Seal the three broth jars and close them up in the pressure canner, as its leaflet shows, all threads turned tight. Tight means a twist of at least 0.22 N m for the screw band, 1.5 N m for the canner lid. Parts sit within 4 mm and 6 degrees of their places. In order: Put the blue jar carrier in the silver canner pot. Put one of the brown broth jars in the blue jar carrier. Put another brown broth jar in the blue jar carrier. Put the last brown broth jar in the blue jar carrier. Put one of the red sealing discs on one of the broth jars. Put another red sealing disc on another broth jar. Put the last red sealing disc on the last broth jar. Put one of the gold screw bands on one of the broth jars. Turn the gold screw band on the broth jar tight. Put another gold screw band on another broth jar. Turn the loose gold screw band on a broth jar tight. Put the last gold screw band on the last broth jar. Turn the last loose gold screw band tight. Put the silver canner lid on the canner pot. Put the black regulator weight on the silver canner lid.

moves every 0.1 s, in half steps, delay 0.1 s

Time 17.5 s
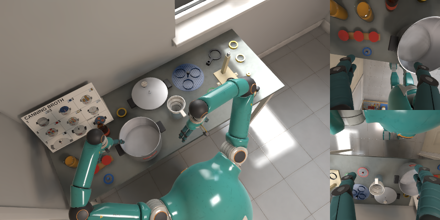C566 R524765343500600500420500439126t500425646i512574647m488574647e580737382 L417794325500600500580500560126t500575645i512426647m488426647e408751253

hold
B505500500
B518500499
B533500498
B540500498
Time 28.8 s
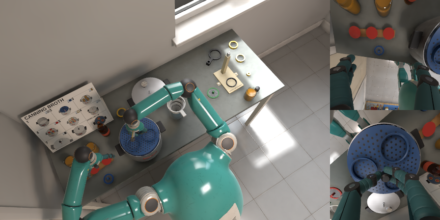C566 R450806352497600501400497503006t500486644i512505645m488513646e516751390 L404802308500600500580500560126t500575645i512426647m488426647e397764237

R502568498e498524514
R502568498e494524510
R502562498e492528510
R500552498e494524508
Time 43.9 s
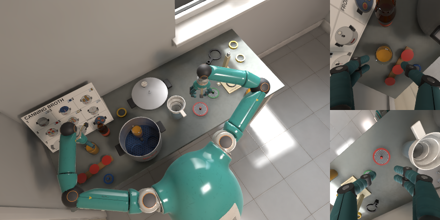C566 R536801407500600500400500503039t500471646i512528646m488528647e607766397 L376817341500600500587500451070t500544646i512458647m488457647e391765268

L498518498
L496540498
L494556496
L496558498
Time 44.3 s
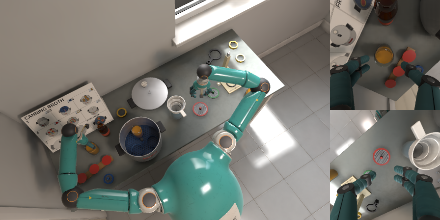C566 R536801407500600500400500503039t500471646i512528646m488528647e607766397 L375824341500600500587500451070t500544646i512458647m488457647e390768268

L498552498
L498538500
L500520500
hold
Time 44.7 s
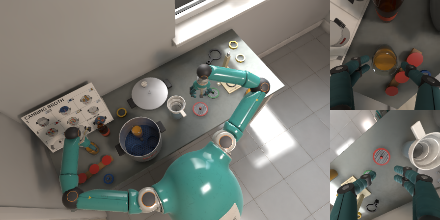C566 R536801407500600500400500503039t500471646i512528646m488528647e607766397 L375833340500600500587500451070t500544646i512458647m488457647e389771267

hold
L500500500
Lt500496500i500504500m500504500
Lt500495500i500505500m500505500
Lt500495500
Lt500495500i500505500m500505500
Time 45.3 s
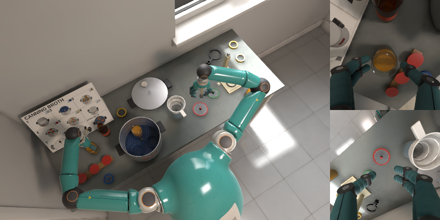C566 R536801407500600500400500503039t500471646i512528646m488528647e607766397 L375833340500600500587500451063t500541646i512461647m488460647e389771267

Lt500495500i500505500m500505500
Lt500495500i500505500m500505500
Lt500495500i500505500m500505500
Lt500495500i500505500m500501500
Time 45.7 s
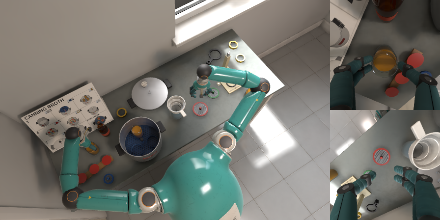C566 R536801407500600500400500503039t500471646i512528646m488528647e607766397 L375833340500600500587500451053t500535646i512466647m488465647e389771267

Lt500495499i500503499m500504499
Lt500486497i500510498m500511498
Lt500478494i500517496m500518496
Lt500476492i500519495m500520495
L500498500t500475492i500520495m500521495
L500486500e504488500
L500470500
L502444500
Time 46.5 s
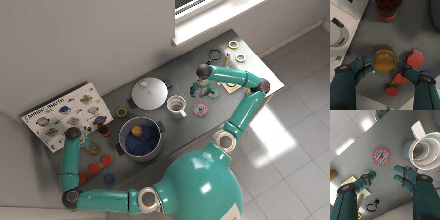C566 R536801407500600500400500503039t500471646i512528646m488528647e607766397 L375831340500600500587500451049t500533645i512467646m488466646e390769267

L508420500
L522398500
L538384498
L558386498e516458506
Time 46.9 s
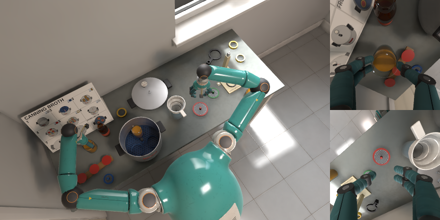C566 R536801407500600500400500503039t500471646i512528646m488528647e607766397 L378813340500600500587500451049t500533645i512467646m488466646e392763268

L576394498
L592408498
L604422498
L614436498
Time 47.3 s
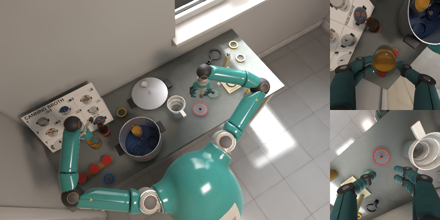C566 R536801407500600500400500503039t500471646i512528646m488528647e607766397 L396791340500600501587500451049t500533645i512467646m488466646e395755270

L618446498498500500500e522460520
L620458500e524460524
L620470500e524464528
L612496498e520474526
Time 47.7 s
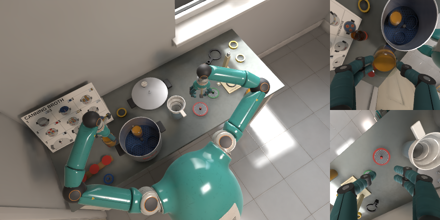C566 R536801407500600500400500503039t500471646i512528646m488528647e607766397 L421781340500600500587500451049t500533645i512467646m488466646e400747275

L598522498e514484524
L570552500e502500518
L542576502e492514512
L516590502e486524506
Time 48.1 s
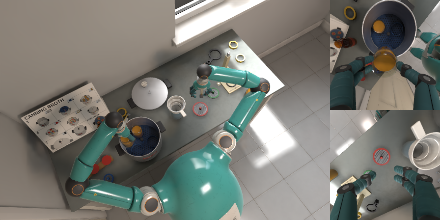C566 R537801407500600500400500503039t500471646i512528646m488528647e607766397 L440788340500600500587500451049t500533645i512467646m488466646e401746279

L504592500e484530504
L500592500e484530502
L500588500e484530504
L500574502e486526506
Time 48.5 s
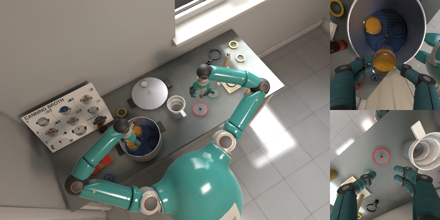C566 R536801407500600500400500503039t500471646i512528646m488528647e607766397 L442809340500600500587500451049t500533645i512467646m488466646e398753280

L500556500e492520508
L500530500e496510504
L500508500
hold
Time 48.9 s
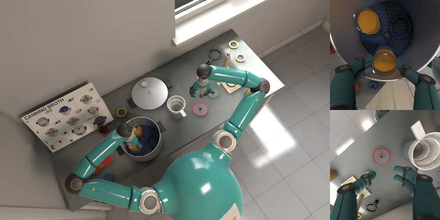C566 R536801407500600500400500503039t500471646i512528646m488528647e607766397 L442819340500600500587499451049t500533645i512467646m488466646e396756281

hold
hold
L502516500
L504534502
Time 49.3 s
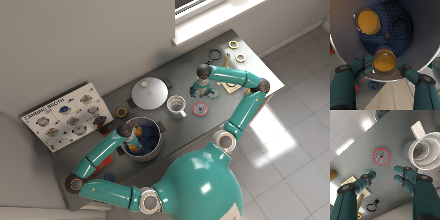C566 R536801407500600500400500503039t500471646i512528646m488528647e607766397 L442819340500600500587500451049t500533645i512467646m488466646e396756281

L504538502
L502532500
L502526500
L500522500
